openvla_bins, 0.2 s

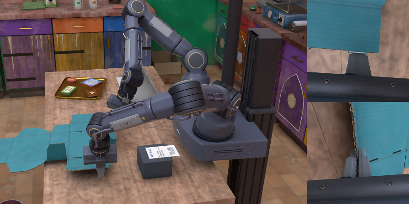R -176 95 1770, -42 87 27, -90 -34 -28, 3. L -184 251 1457, -5 78 62, 99 -5 15, 0. Base. Camera 923, 2 -90 -44

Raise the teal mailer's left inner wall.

128 128 128 128 128 128 1 126 98 131 128 128 128 0 128 128 128
